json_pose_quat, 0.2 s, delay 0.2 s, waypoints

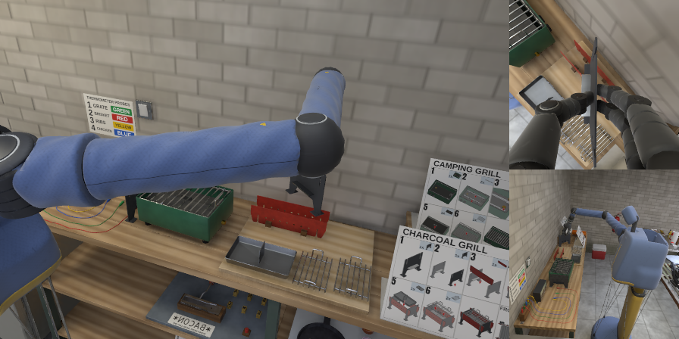R 858 -592 338, 26 21 -94, 78 -62 8, 0, tips 0 -10 176, 15 9 178, -15 10 178. Base. Camera -261 -894 932, 80 37 -48, 44 -90 5
{"arm": {"position": [0.858, -0.592, 0.338], "rotation": [0.035, -0.884, -0.436, -0.165], "gripper": 0.000, "thumb": [0.000, -0.010, 0.176], "index": [0.015, 0.009, 0.178], "middle": [-0.015, 0.010, 0.178]}, "base": [0.000, 0.000, 0.000]}

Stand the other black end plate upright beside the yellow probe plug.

{"arm": {"position": [0.833, -0.487, 0.365], "rotation": [0.064, -0.806, -0.568, -0.153], "thumb": [0.000, 0.010, 0.165], "index": [0.015, -0.007, 0.170], "middle": [-0.015, -0.007, 0.170]}, "base": [0.000, 0.000, -0.001]}
